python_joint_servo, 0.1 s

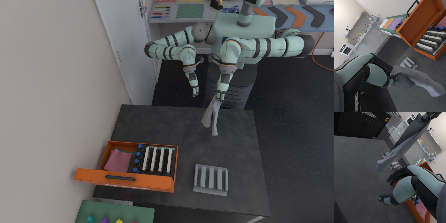R joints 55 70 -29 134 99 -97 72, 425 -181 221, 0 0 -100, 88 47 0, 36, tips 13 15 104, 18 64 105, 4 64 105. L joints 124 31 -82 75 114 -101 107, 558 -41 363, 1 -1 -100, -100 -9 0, 0, tips 13 -36 103, 18 -47 105, 3 -46 105. Torso joints 244. Base. Camera 1122 -37 1010, -54 -25 -80, -31 95 -8
right.servo_j([0.962, 1.225, -0.500, 2.343, 1.735, -1.700, 1.263])
right.gripper.move(0.036)
right.move_thumb(0.013, 0.015, 0.104)
right.move_index(0.018, 0.064, 0.105)
right.move_middle(0.004, 0.064, 0.105)
left.servo_j([2.157, 0.543, -1.433, 1.304, 1.983, -1.755, 1.866])
left.gripper.move(0.000)
left.move_thumb(0.013, -0.036, 0.103)
left.move_index(0.018, -0.047, 0.105)
left.move_middle(0.003, -0.046, 0.105)
torso.move(0.244)
base.move(0.000, 0.000, 0.000)

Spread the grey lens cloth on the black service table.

right.move_middle(0.004, 0.065, 0.105)
left.move_thumb(0.015, -0.051, 0.096)
left.move_index(0.017, -0.035, 0.100)
left.move_middle(0.004, -0.040, 0.103)
